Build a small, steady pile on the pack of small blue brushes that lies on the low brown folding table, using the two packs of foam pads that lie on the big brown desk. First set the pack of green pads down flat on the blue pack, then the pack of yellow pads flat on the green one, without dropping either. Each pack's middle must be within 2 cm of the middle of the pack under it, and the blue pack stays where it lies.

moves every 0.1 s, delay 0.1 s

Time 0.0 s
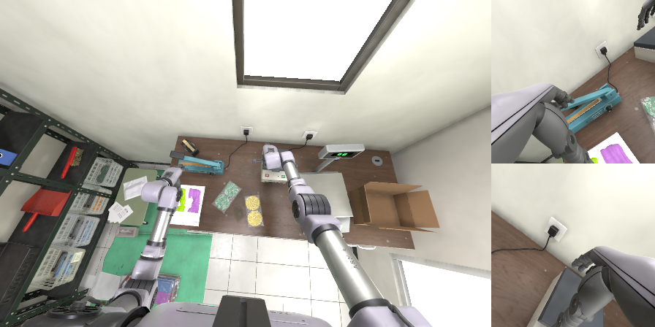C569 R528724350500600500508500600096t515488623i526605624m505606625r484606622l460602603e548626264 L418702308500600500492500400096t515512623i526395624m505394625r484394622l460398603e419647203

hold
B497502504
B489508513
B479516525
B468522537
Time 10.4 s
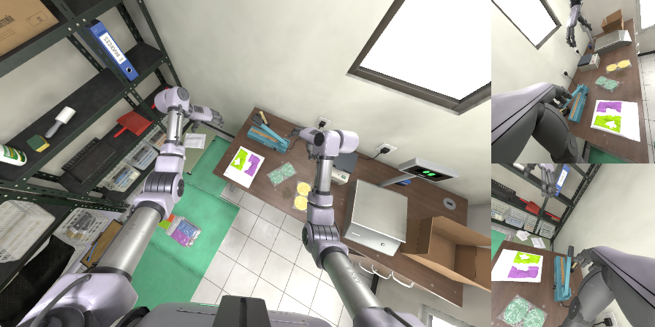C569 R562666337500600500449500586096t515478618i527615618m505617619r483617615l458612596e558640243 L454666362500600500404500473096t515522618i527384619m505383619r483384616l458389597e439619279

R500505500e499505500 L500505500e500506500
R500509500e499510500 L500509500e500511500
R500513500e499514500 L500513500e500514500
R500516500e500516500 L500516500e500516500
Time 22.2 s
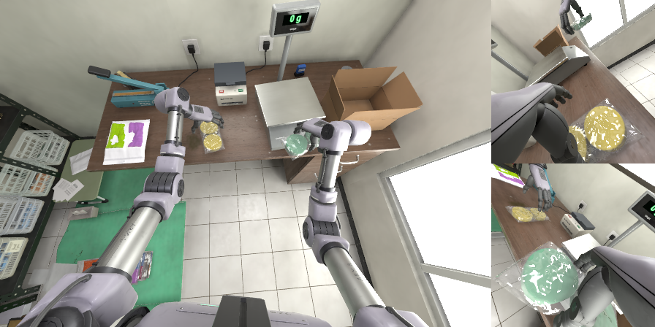C569 R561651338498600502448497585075t516498624i524587625m505588625r486584622l464583609e558638248 L454666361500600500404500473096t515522618i527384619m505383619r483384616l458389597e439619279

Rt499506501 L500507501
L500515502500500499500m500501501l500501500
L499525504501500498500
Rt500507501m500499500 L499532505501500498500l500500501
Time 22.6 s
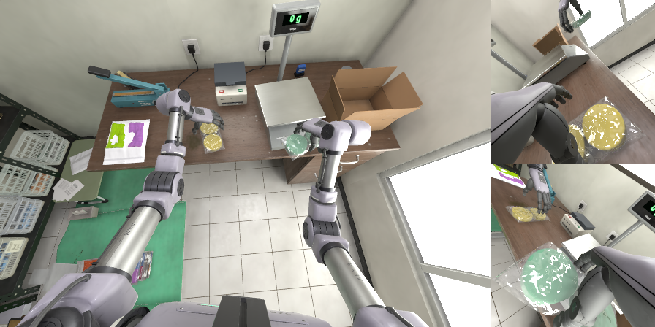C569 R561651338498600502448497585075t515498624i524587625m505588625r486584622l464583609e558638248 L454671362501600500404501473096t515521618i527386619m505384620r483385616l458390597e439618279

Rt500509501 L499531504
Ri500497501 L500527502t500499501i500501501m500502501r500501501l500502502
L500520501t500495503i500504503m500506503r500504503l501505504
Ri500497500 L501514500t500492505i499507505m500509505r501508505l502508505
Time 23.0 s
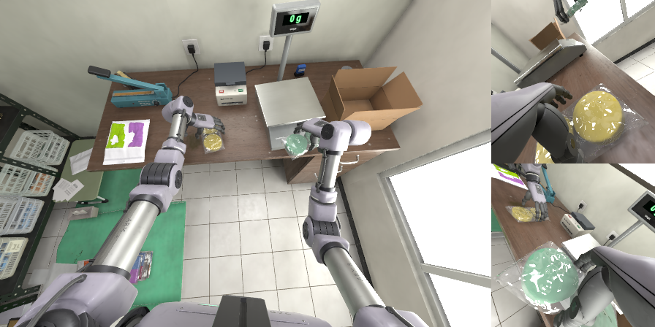C569 R561651338498600502448497585074t516499624i524587626m505588625r486584622l464583609e558638247 L454684363502600500404502473096t515520619i527386620m505386621r483386617l459391599e439611285

L500507500t500490505i499510505m500511504r501510505l502509505
Rt499509501i500496500m500499500 L500503500t500490504i499511504m500511502r501511503l502508505
Rt499508500i500497500 Lt500499500i499512502m500511500r501511501l501507504
Rt499507500 Lt500499500i499509501m500511500r501511500
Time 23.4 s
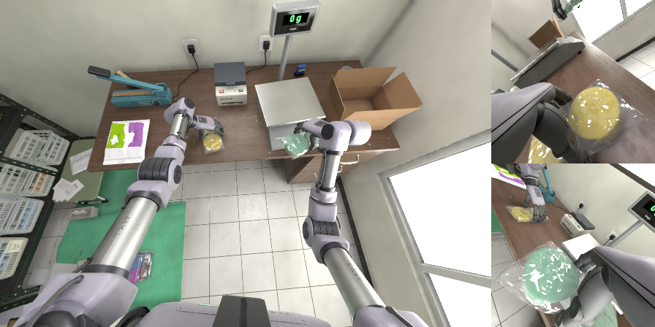C569 R560651338498600502448497585072t516500624i524586625m505588626r486584622l464583609e558638248 L454686363502600501404502473096t516511623i526399625m505399625r484399622l461401605e439608286

Rt500505500i500498500 Lt499496501i499509500m500506500r501511500l501505502
Lt500491502m500506500r500505500
Rt500504500l500498500 Lt500491502i499506501m500505501r500505500l501503501
Lt500490501i500504500
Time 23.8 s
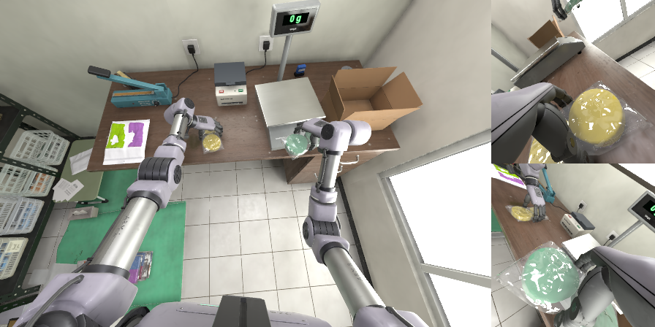C569 R561651338498600502448497585072t516500624i524587625m505587626r486584622l464583609e558638247 L454686363502600501404502473088t515509623i525406625m505406625r485407622l462406607e439609286

Ri500498500m500501500 Ll501503502
Lt500492501m500503500
Rr500497500 Lt500495501m500501500r500503500l501504501
Lt500490502i500505501m500503500r501506500l501506501
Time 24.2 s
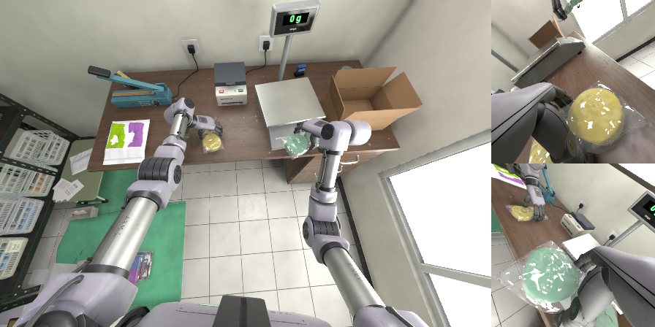C569 R561651338498600502448497585073t516500624i524587625m505588626r486584622l464583609e558638247 L454686363502600501404502473082t515505624i525408625m505407625r485408622l463410609e439609286

Lt500487502i499507501m500503500
L500502499
L500502499500500499500
L501502499
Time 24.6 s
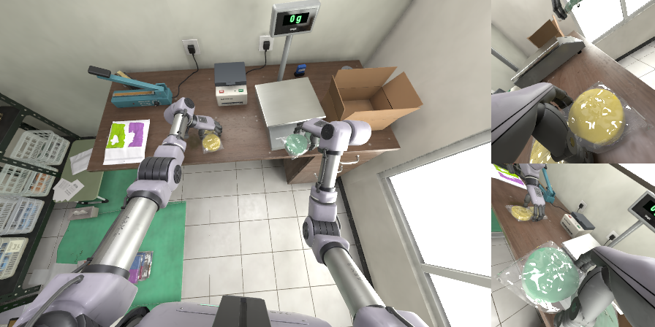C569 R560651338498600502448497585073t516500624i524587625m505588626r486584622l464583609e558638247 L454686364502600501404502473077t516503625i524412626m505409625r486412622l464417611e439608286

hold
hold
L502497499
L503490498
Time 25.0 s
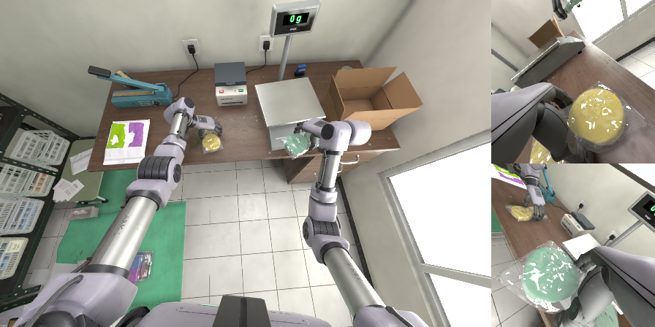C569 R560651338498600502448497585073t516500624i524587625m505588626r486584622l464583609e558638247 L454686364502600500404502473076t516502625i524412626m505410625r486412622l464417611e439608287

L502478498t499491500m500501500
L500466499t499491500r500503500
L499454501i500504500l500499499
L499448501500499499500t500491500i500505500m500502500r500504500l500500499
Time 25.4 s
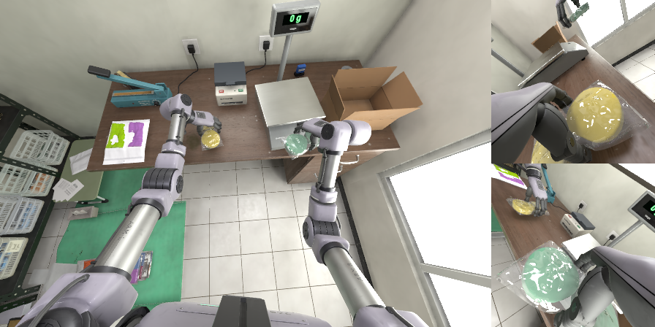C569 R561651338498600502448497585073t516500624i524587625m505588626r486584622l464583609e558638248 L454672363503600501404503473071t516497625i524412626m505410625r486413622l464417611e438617280

L499449500t500493500l500500499
L500455499t500495500i500504500m500502500r500504500l500500499
L500466500t499496500m500502500r500504500l500500498
L500476501t499497500i500503500r500504500
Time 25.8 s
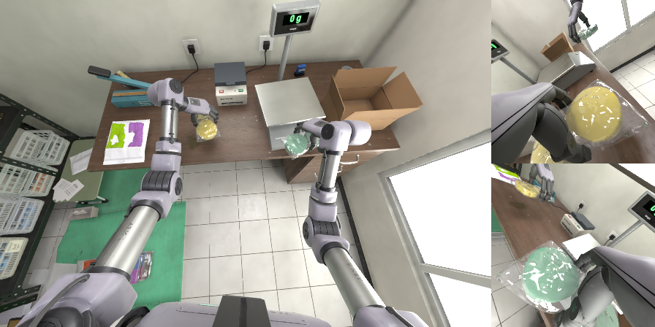C569 R561651338498600502448497585073t516500624i524587625m505588626r486584622l464583609e558638248 L454654363503600501404503472069t516497624i524413626m505412625r486415622l465419611e437618280

L500488501i500502500
L500497500t499497500
Lr500503500
Li500502500
